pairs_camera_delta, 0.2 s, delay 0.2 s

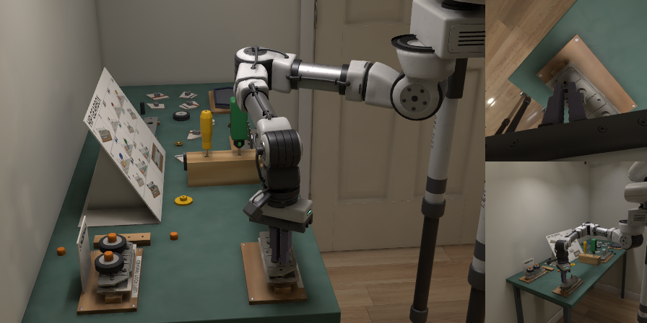R 73 181 1301, 2 91 41, -90 -17 41, 8. Base. Camera 781, -1 -91 -41

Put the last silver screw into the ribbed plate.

position x=+0 y=+8 z=+3 grip=-8 | base forward=+0 left=+0 turn_left=+0.0
